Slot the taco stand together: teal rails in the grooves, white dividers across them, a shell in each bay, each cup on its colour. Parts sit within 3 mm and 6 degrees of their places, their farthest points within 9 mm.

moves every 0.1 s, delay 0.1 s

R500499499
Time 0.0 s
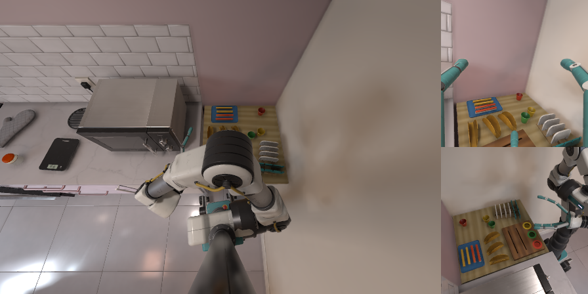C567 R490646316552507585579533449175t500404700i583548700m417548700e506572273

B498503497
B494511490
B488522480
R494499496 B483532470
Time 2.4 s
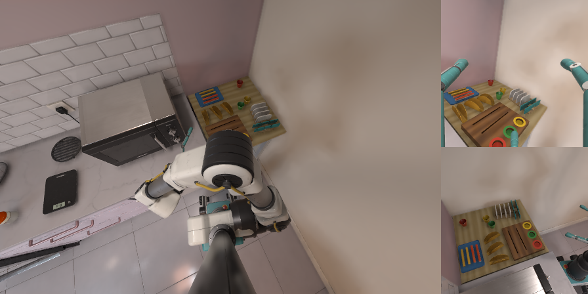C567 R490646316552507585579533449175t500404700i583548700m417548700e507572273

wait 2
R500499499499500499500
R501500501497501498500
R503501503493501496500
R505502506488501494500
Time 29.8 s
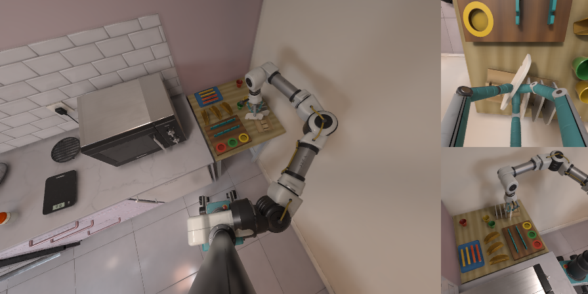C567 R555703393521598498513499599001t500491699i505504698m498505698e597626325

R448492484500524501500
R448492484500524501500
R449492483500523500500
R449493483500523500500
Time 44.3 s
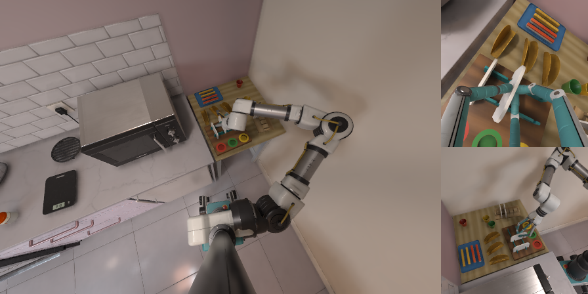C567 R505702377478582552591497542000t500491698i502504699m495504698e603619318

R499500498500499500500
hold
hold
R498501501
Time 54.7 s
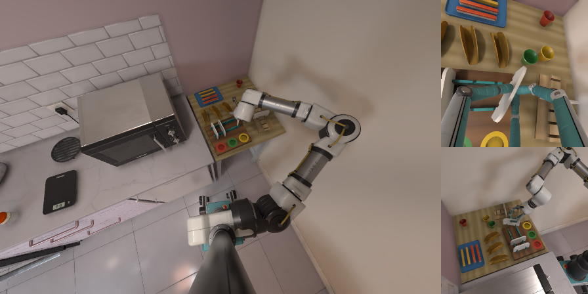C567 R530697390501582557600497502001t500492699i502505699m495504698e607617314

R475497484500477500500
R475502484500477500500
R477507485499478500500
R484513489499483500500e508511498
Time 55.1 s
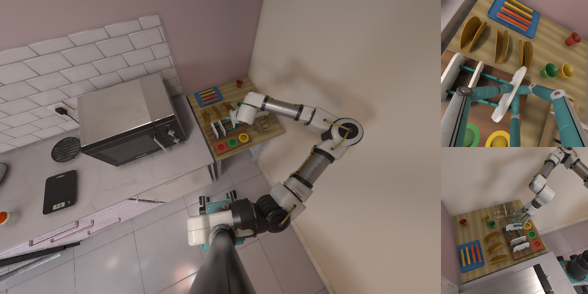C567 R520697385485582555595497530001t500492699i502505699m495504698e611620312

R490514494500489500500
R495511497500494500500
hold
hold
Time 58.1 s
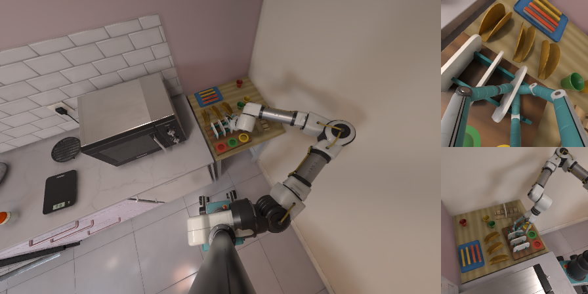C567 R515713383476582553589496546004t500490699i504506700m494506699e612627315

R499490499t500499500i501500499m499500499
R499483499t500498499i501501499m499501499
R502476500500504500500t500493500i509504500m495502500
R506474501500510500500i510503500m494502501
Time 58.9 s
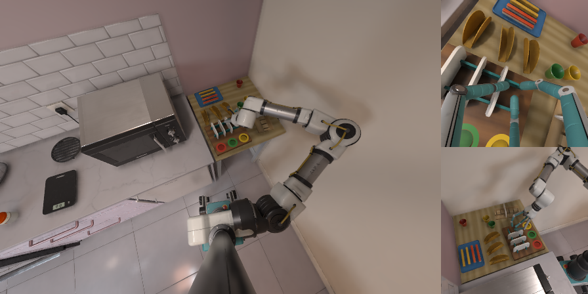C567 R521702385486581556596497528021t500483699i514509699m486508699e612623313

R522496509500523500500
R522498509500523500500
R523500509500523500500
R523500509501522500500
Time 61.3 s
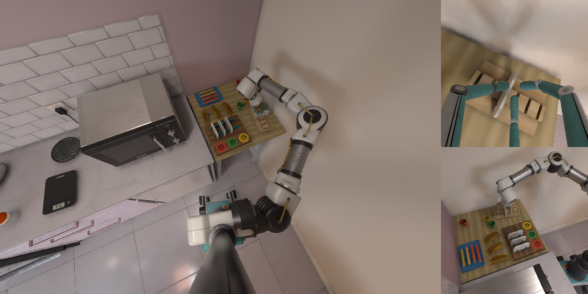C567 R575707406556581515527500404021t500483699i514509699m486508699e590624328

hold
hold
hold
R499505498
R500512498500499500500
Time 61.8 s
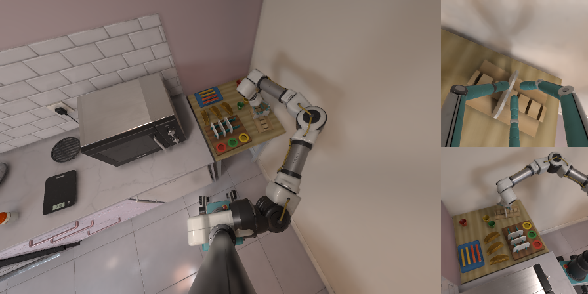C567 R575708406556581515527500404021t500483699i514509699m486508699e590625328

R500516498
R500515499
R499512499
R499510499
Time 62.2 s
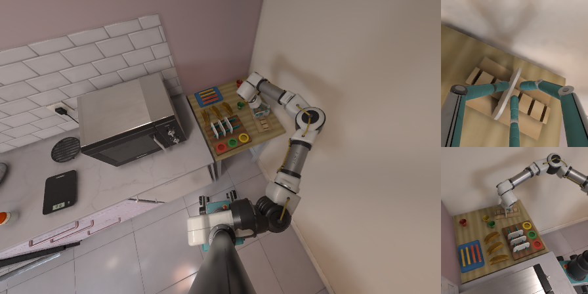C567 R575713406556581516528500404021t500483699i514509699m486508699e590627329

R499506499
hold
hold
hold
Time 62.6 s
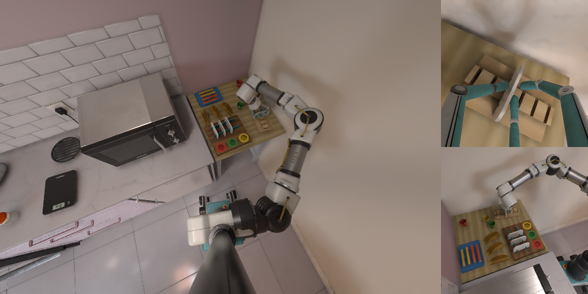C567 R575716406556581516528500404021t500483699i514509699m486508699e590629330

R499500498t500504500i497497500m504498500
hold
R499500499t500505500i497498500m504498500
Rt500504500i496498500m504498500
R499499499t500504500m504498500
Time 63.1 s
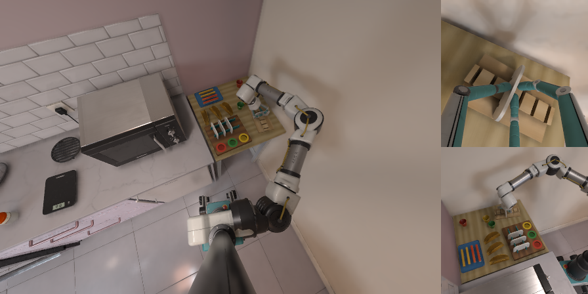C567 R575717406556581516528500404013t500487699i512506699m490506699e590629330

Rt500499500i496498500m504497500
Rt500499500i496497500m499500500
R499497498i496497500
R499491499i496497500
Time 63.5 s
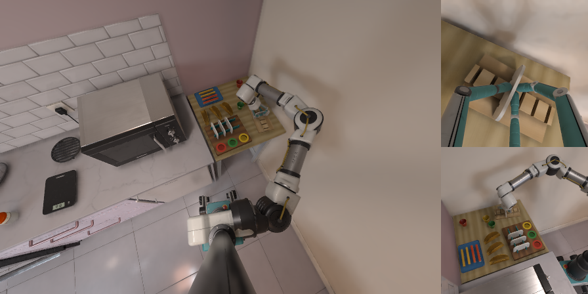C567 R575717406556581516528500404007t500487700i507505699m493505700e590629330

R499483498501499500500i499499500m501499500
R497476497501495500500t500511496i490493495m512493495
R494472495500491500500t500520492i480487489m523486489
R489475492499485500500t500525489i472482483m529483484
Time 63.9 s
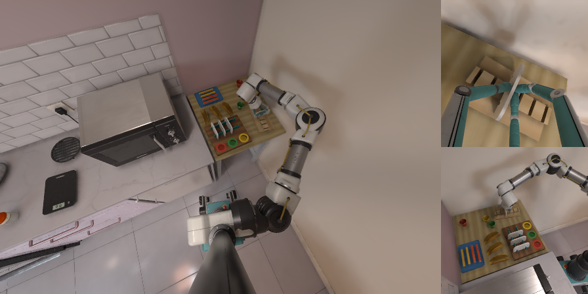C567 R575713406555581518530500404004t500488699i504503699m494504699e591627328

R484480491499480500500i473482484
R481486489500478500500i473483484
R480489488500477500500
R479492488499477500500
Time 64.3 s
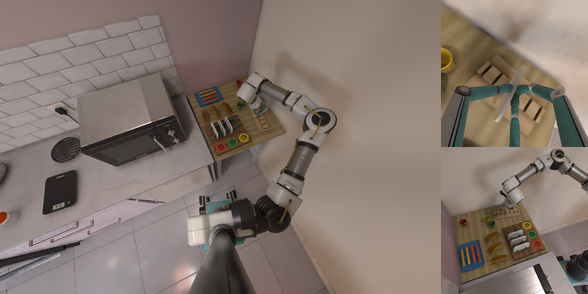C567 R570705404550582529550500413000t500490698i503503698m496504698e596622324

R479493488499477499500e515495488
R478494488499477500500e514495488
R478495488500477500500
R479495488500477500500
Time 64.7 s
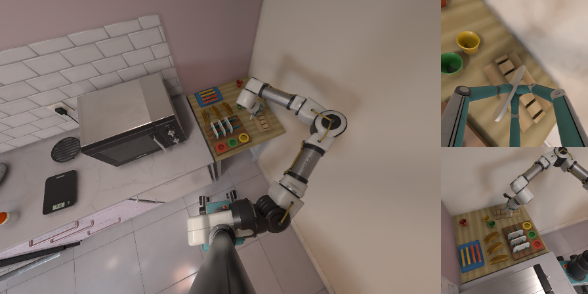C567 R562703401540582541573499431000t500490698i503504698m496504698e602620320

R479495488499477500500
R479495489499477500500
R479495489499477500500
R479495489500477500500
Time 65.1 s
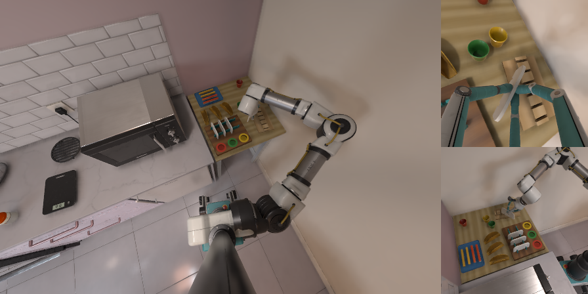C567 R554702398527582551589498455000t500490698i503504698m496504698e607620315

R479495489500477500500
R479495489500476500500e515505488
R479495490499476500500
R480495490499477500500
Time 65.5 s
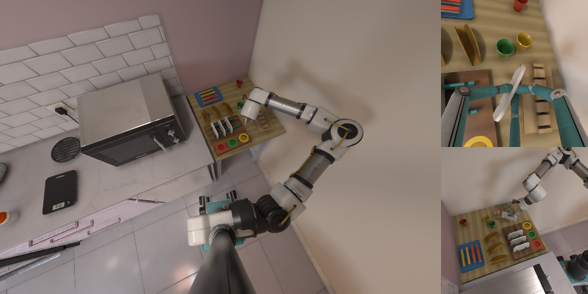C567 R545701395511582556599498483000t500490698i503504698m496504698e612621312

R480495489499477500500
R480495490500477500500
R479496490500477500500
R479498491500477500500
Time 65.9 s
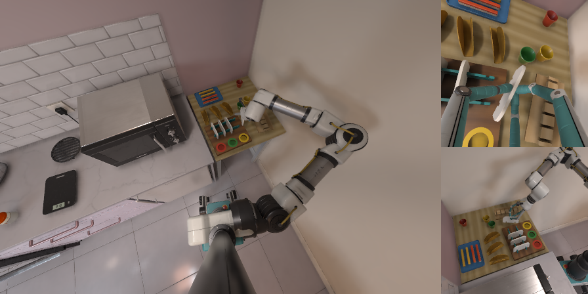C567 R537699392495583556599498512000t500490698i503504698m496504698e617623308

R480500491499478500500
R484505493499482501500e506507496
R489509495500488501500e504507498
R494508497e503507499
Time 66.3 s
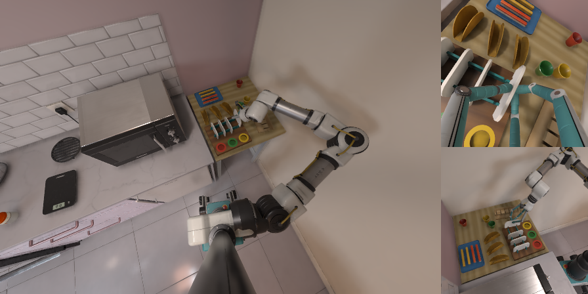C567 R529700389481583552592498538000t500490698i503504698m496504698e619626307

R497504497500498500500
hold
hold
hold
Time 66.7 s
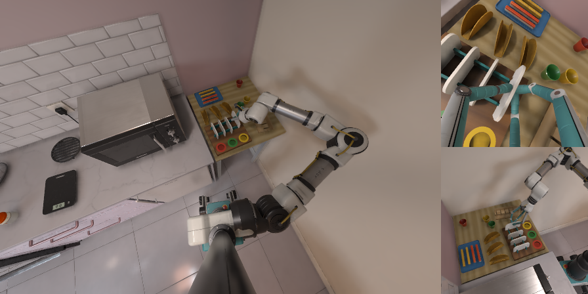C567 R528702388478583551590498543000t500490698i503504698m496504698e620627307

R498501500498500499500
R497504501496500498500
R497506501
R498506500498500498500
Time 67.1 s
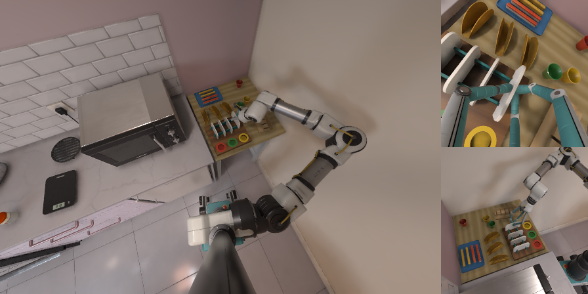C567 R527703388479585549590498543000t500490698i503504698m496504698e618627308

R499507499
R499507499
R499507499
R499507499
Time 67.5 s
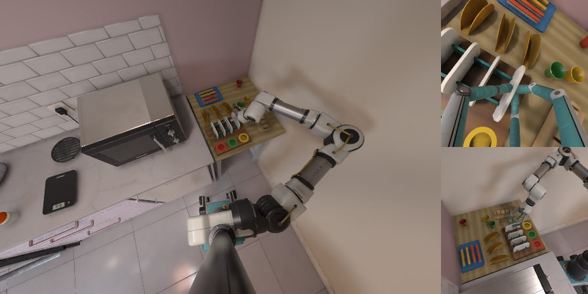C567 R527706389480585548590497543000t500491698i503504698m496504698e617627310

R499508498
R499509498
R499510499
R499510499t500522491
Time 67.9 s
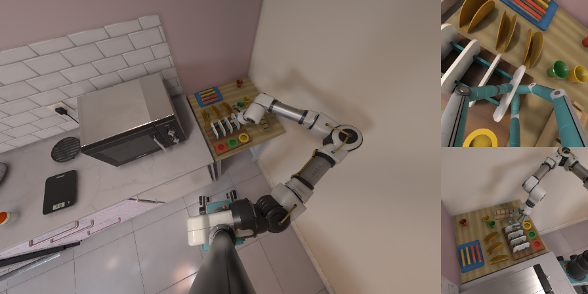C567 R527709388480585548590497543000t500491698i503504698m496504698e617628310

R499510499
R499509499
hold
hold
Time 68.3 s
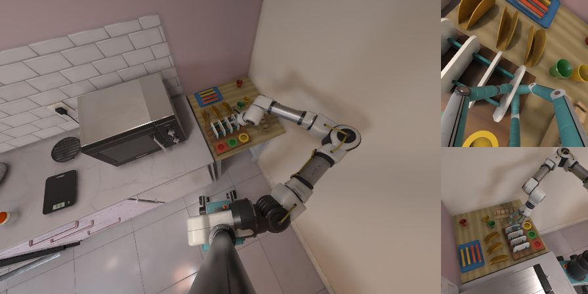C567 R527712389480585548590497543000t500491698i503504698m496504698e617630311

hold
hold
R500504499500500500500
hold
hold
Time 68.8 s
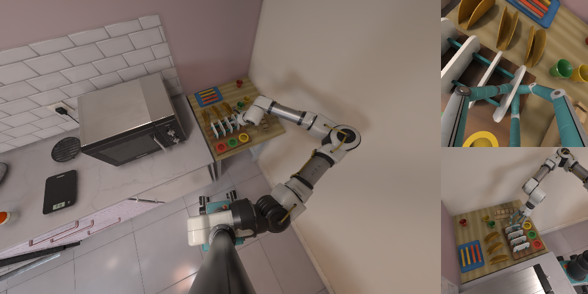C567 R527712389479585548590497543000t500491698i503504698m496504698e617630311

R499500499t500517494i479486489m520487490
R499498499t500506498i493495497m507496497
Rt500499500i501500500m499500500
R499497499t500499500i501500500m499500500
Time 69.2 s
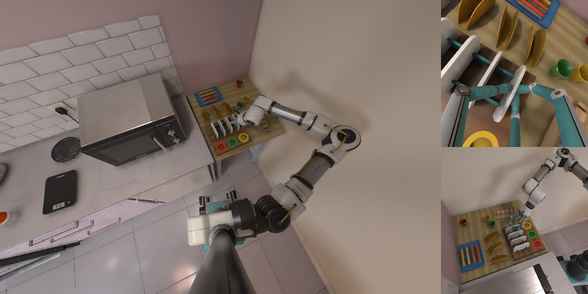C567 R527712389479585548590497543002t500490698i504504699m495505698e617630311

R499492499t500499500i501500500m499500500
R499485500t500498500i501501500m499501500e501495497
R497477502500499500500i502501499e500492497
R495473507501497499500t500499499
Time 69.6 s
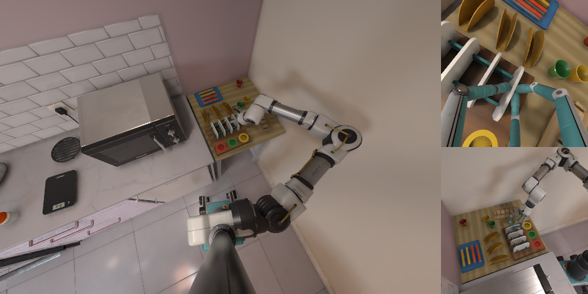C567 R527710389479585548590497543007t500487698i506506699m493506699e617629310

R488477519501495499500t500499500i503501500m497501500
R482483533502493498500i505502501m496501501
R476492543502491498500t500500501i505501501m496501501
R473498549503489498500t500500501m497501501e469505528
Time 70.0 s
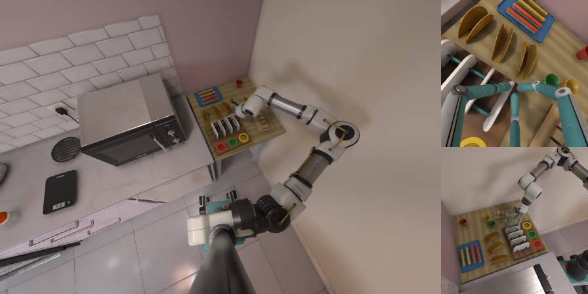C567 R523702397478585548587495549013t500486698i510507699m490507699e613626313

R472503550503489498500e467507528
R473506549504489498500
R476513541503490498500t500499500i501500500m499500500
R482518532503492498500
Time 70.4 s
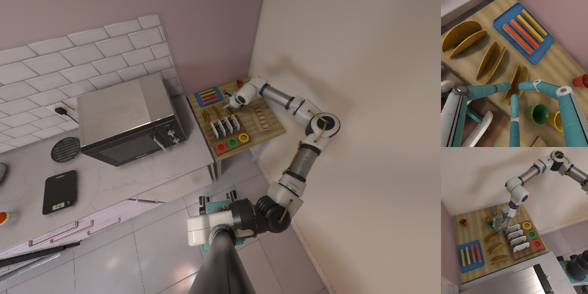C567 R513704415474584547579492560016t500486699i512507699m488508700e601628323

R490520518502495499500
R495517507502497500500
R498509500
hold
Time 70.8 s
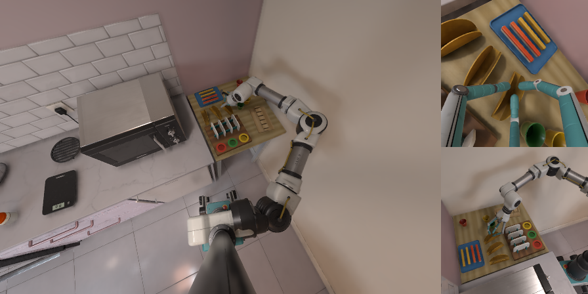C567 R509711421471584546575490565017t500485699i513507699m487508700e595633328

hold
R499506499500501500500
R499513499
R499517499
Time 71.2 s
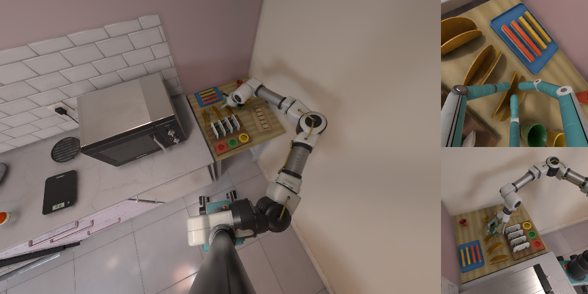C567 R509712421471584547575489565017t500485699i513507699m487508700e595634328

R499516498
R500514498
R499511498
hold
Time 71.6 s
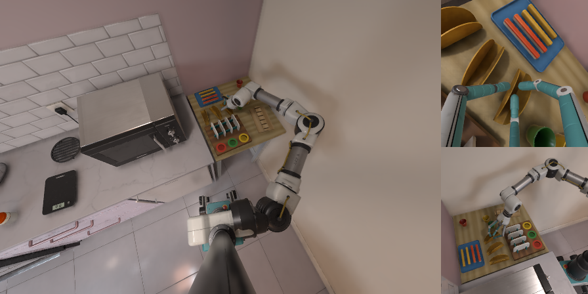C567 R509719421472584547575490565017t500485699i513507699m487508700e595637329

R499502499
hold
hold
R499500498t500504500i496498500m504497500
R499501498
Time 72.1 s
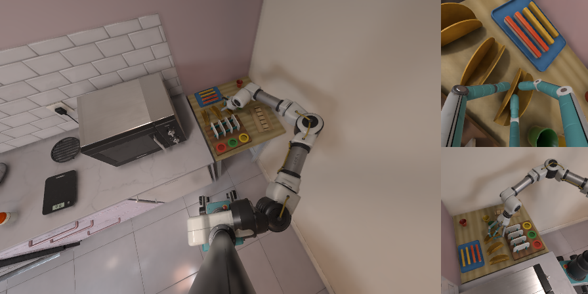C567 R509720421472584547575490565017t500485699i513507699m488507700e594637329

Rt500504500i496498500m505497500
Rt500504500i496498500m505497500
Rt500504500i496498500m505497500
Rt500499500i496498500m501500500
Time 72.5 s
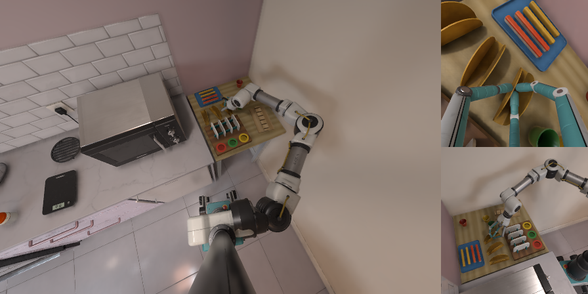C567 R509721421472584547575490565005t500490699i507505699m494504700e594638329

Ri496497500
Rt500503499i499498499m503497498
Rt500505499i498498498m506496498
R499497499
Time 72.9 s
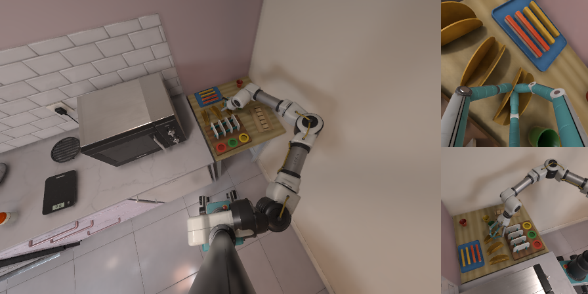C567 R509721421472584547575490565003t500490699i505503700m494503700e594638329

R499491499i497498499m504497499
R499481499500501500500
R500467496500503500500m504497498e502484495
R500454492500505500500e502475493
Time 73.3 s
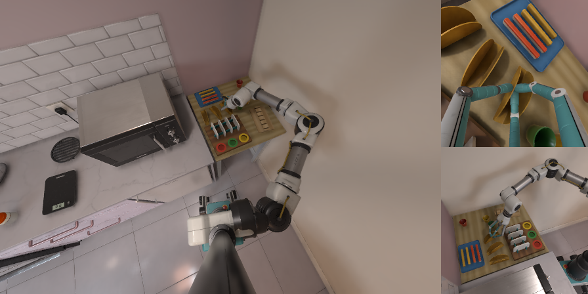C567 R509717421472584547576490564002t500491699i505504699m495503700e594637329

R501444484500507500500
R502444474500509500500
R506452461500510500500
R508464449500510499500
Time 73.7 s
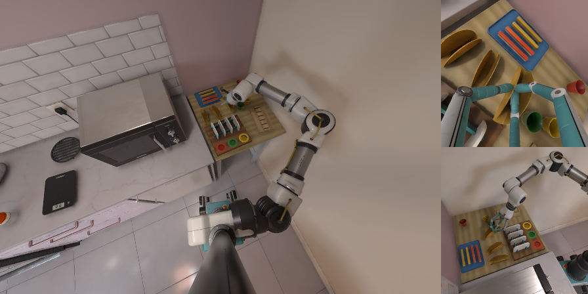C567 R511698415476584549582490557002t500490699i506504699m495503700e596626325

R511478440500509499500
R511489437500509499500e524484475
R510498441499508500500e521488478
R508503449499508500500
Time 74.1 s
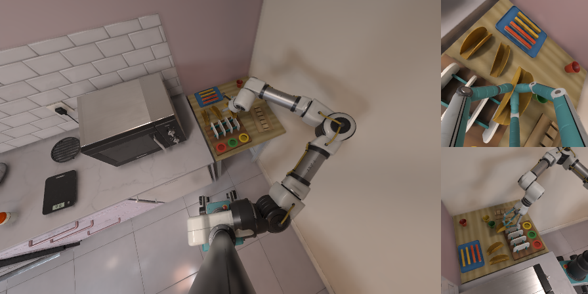C567 R515691395482583553588489547002t500490699i506504699m495503700e605618317

R505508465
R502511480
R500509491
hold
